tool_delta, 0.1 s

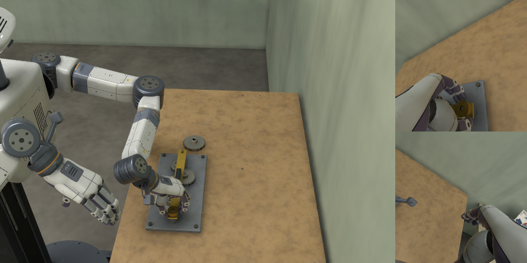R -243 748 640, 0 100 0, 97 0 -23, 96, tips 15 -12 123, 21 106 124, 4 106 125, -13 107 122, -28 104 102. L -88 1038 872, 0 100 -1, -93 -1 -36, 34, tips 15 -22 124, 24 -71 125, 7 -71 125, -10 -40 66, -21 -39 59. Camera 1105, -1 64 77, 100 1 0

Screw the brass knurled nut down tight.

R500500500 L499500500501498439484t500494500i500505500m500505500r500500500l500500500
